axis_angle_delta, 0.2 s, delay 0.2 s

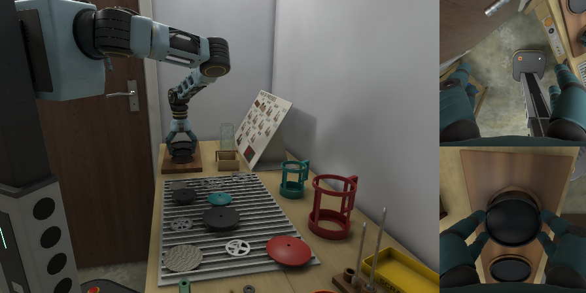R 444 -163 826, 0 0 -100, -57 82 0, 74, tips 19 -45 131, 19 46 131, -19 46 131, -19 -46 131. L 403 217 1149, 0 0 -100, 0 -100 0, 112, tips 19 66 131, 19 -66 131, -19 -66 131, -19 66 131. Base. Camera -480 -759 1201, 86 40 -32, 42 -91 -1

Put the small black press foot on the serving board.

right position: -0.2 0.2 -1.2; rotation: -0.68 0.39 0.62 0.1; gripper: 6.0; thumb: 0.0 1.3 0.0; index: 0.0 -2.2 -0.1; middle: 0.0 -2.2 -0.1; ring: 0.0 2.2 -0.1
left position: 0.0 0.0 0.0
base: 0.0 0.0 0.0
